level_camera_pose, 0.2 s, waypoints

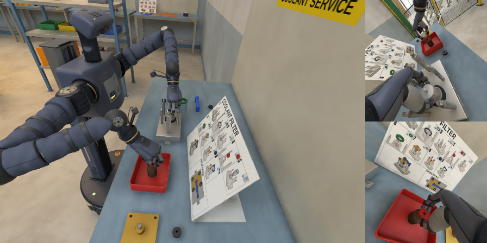R -87 560 443, 0 100 0, 98 0 -19, 19, tips 15 28 124, 25 62 126, 6 62 125, -10 43 56, -22 41 51. L -30 547 780, 0 100 0, -14 0 99, 33, tips 15 -22 124, 24 -70 126, 6 -70 125, -10 -43 56, -22 -42 51. Base. Camera 1497, 4 62 78, 100 -6 0
R478640361500600500598500481019t500500500i500500500m500500500r500500500l500500500 L493637445500600500486500599033t500500500i500500500m500500500r500500500l500500500 B500500500

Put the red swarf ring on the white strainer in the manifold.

R478638361500600500598500481005t503518495i497488496m500493498l501500500 L493637445500600500486500599018t501486497i499509498m500506498
